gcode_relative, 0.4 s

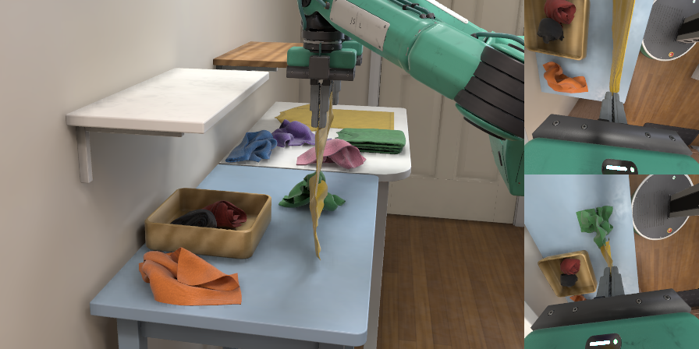R 496 110 1079, 0 2 -100, -100 1 0, 2. L 494 357 1089, 1 0 -100, -100 -1 -1, 2. Base. Camera 376 1408 1328, 19 -93 -31, -98 -21 1

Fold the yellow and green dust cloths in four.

T1 G91 G1 X-42.9 Y8.5 Z-2.3 A0.0 B0.0 C0.0 S0.1
T2 G91 G1 X-42.5 Y8.5 Z-1.3 A0.0 B0.0 C0.0 S2.5
